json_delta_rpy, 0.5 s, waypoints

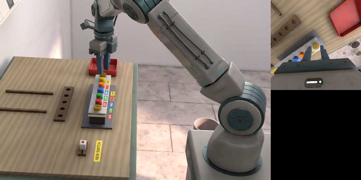R 448 -427 975, 0 0 -100, -52 -86 1, 30. Base. Camera 378 915 1661, -3 -87 -50, -100 1 5

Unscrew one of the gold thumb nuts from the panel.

{"arm": {"position": {"x": -0.2, "y": 0.8, "z": -18.5}, "grip": 0.00}, "base": {"forward": -0.3, "left": 0.0, "turn_left": 0.0}}
